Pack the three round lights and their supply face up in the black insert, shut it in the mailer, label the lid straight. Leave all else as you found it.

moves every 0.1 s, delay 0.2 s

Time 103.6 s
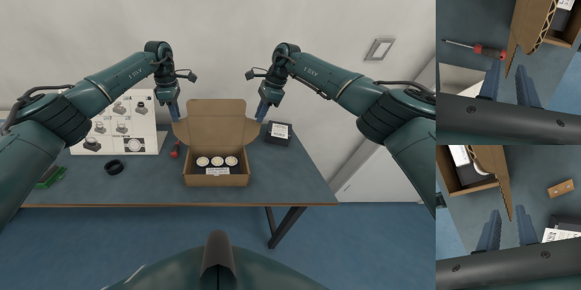C541 R538577378479598500500500600019e579533310 L461578377506600500500500400019e424536311 E500541

R497510500 L501510499
R498505500500500500497 L500505500500500500497
hold
R500500500500500500497 L500500500500500500497
hold
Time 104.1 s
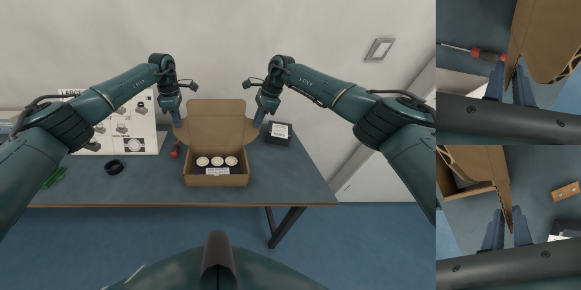C541 R537581378480598500500500600013e579535310 L461583378506600500500500400013e424538311 E500541

R500500500500500500497 L500500500500500500497
hold
R500499500500500500497 L500500500500500500497
hold
hold
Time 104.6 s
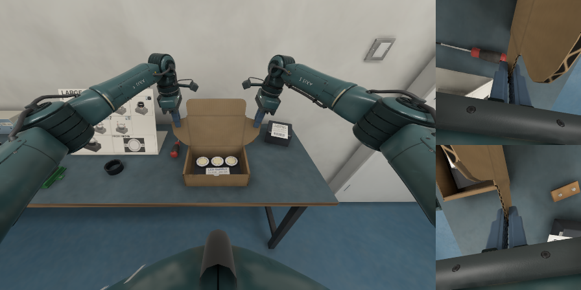C541 R537581378480598500500500600002e579535310 L461583377506600500500500400003e424538311 E500541

R500500499500501500500 L500500500500499500500
R500500497500507500500 L500500498500492500500
R499500494500515499507 L500500495501484500507
R498500491500524498500 L501500492501476500500
R497500489500530497500 L502500490501470500500
R496500488500535497500 L504500488501465499500
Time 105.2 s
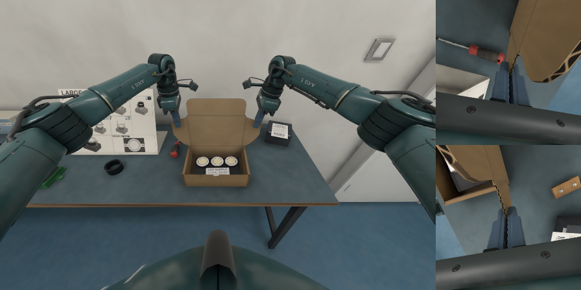C541 R537582377480598504515499599002e583535309 L461583376505600501515501401002e421539310 E500541

R494500487500537497500 L505500487502463499500
R492500486500538498500 L507501487502462498500
R491501487500539499507 L508501487503461498500
R490501488501539500500 L510501488504461497500
R489501489501538501500 L511502489504462496500
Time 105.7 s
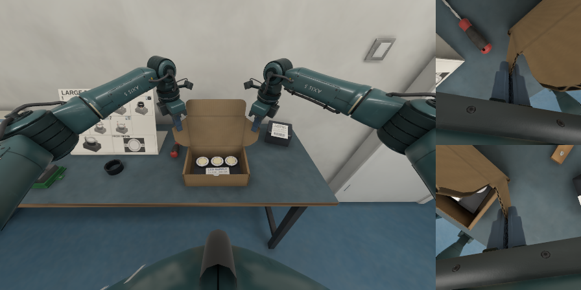C541 R534582370490599514570497571002e589534306 L464583370504600508571503429003e414542308 E500541

R489502490501538502500 L512502490505462496500
R489502491502539503500 L512503490505462495500
R489503493502537504500e493497503 L512504491506464495500
R490504493504533505500 L511505492507468495500
R495507490510521504500 L507508489512480496500
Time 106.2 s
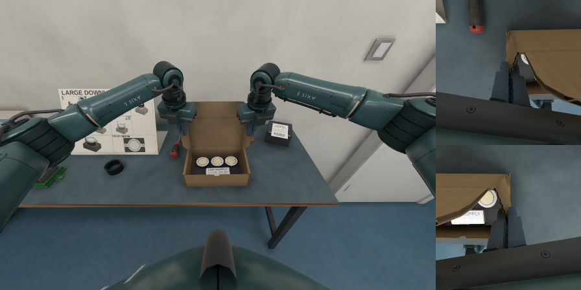C541 R528583365499598521599499511003e587534307 L469584364501598518599501490003e413545307 E500541

R500511485517509502500 L503512485518492497500
R502515482522502501500 L500517481522499499500
R502518481524501500500 L499521480524500500507
R502519483523500500500 L499522482523501500500
R502518485521498499500 L498522485520502501500
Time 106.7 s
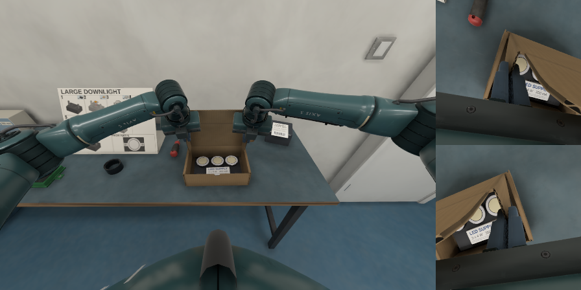C541 R526587358501588547599505489003e595536303 L472587358499588548599495512003e403552301 E500541

R503515489517497498500 L497520489516504502500
R503511492513497497500 L497516492512504503500
R502506496507498498500 L497511496506503502500
hold
hold
